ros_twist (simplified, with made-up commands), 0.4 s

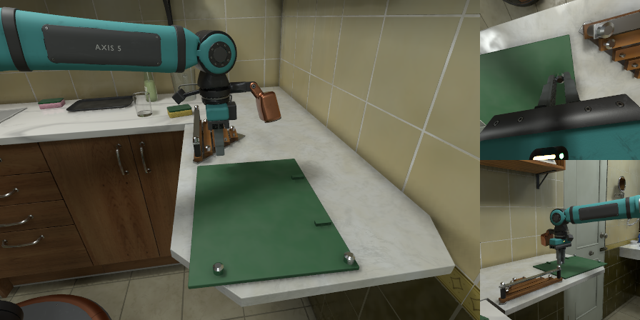R 674 -56 981, 0 -1 -100, 40 92 0, 16. Camera 424 -580 1270, 44 75 -49, 85 -52 -3

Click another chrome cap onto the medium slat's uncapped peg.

twist: {linear: {x: 0.084, y: 0.199, z: 0.000}, angular: {x: 0.00, y: 0.00, z: 0.00}}
gripper: {position: 0.000}
